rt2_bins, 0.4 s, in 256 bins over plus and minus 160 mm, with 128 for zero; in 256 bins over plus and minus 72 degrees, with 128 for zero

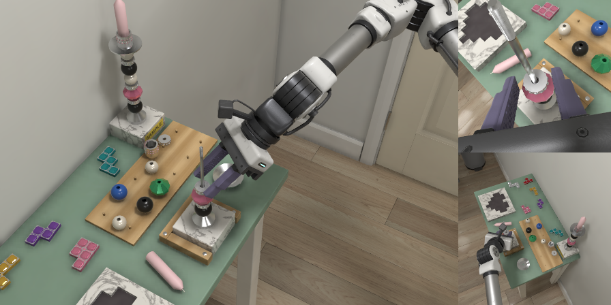R 737 194 154, 51 54 -67, 73 -68 1, 38. Camera 447 782 977, 26 -61 -75, -92 -40 1

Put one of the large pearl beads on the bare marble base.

0 128 104 144 128 129 128 167
